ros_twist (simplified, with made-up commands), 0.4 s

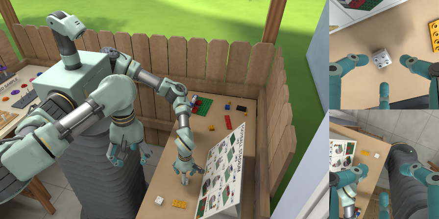R 383 -273 480, 0 0 -100, -98 17 1, 60, tips 0 -38 146, 33 19 147, -33 19 146. L 482 -17 54, -1 1 -100, 16 -99 -1, 59, tips 0 38 146, 33 -19 147, -33 -18 146. Base. Camera 633 -645 1014, -27 72 -64, 95 31 -5

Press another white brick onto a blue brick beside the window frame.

right_twist: {linear: {x: 0.000, y: 0.003, z: 0.001}, angular: {x: 0.00, y: 0.00, z: 0.00}}
right_gripper: {position: 0.060}
right_thumb: {thumb_x: 0.000, thumb_y: 0.000, thumb_z: 0.000}
right_index: {index_x: 0.000, index_y: 0.000, index_z: 0.000}
right_middle: {middle_x: 0.000, middle_y: 0.000, middle_z: 0.000}
left_twist: {linear: {x: 0.001, y: -0.004, z: -0.001}, angular: {x: 0.00, y: 0.00, z: 0.00}}
left_gripper: {position: 0.059}
left_thumb: {thumb_x: 0.000, thumb_y: 0.000, thumb_z: 0.000}
left_index: {index_x: 0.000, index_y: 0.000, index_z: 0.000}
left_middle: {middle_x: 0.000, middle_y: 0.000, middle_z: 0.000}
cmd_vel: {linear: {x: 0.000, y: 0.000}, angular: {z: 0.000}}
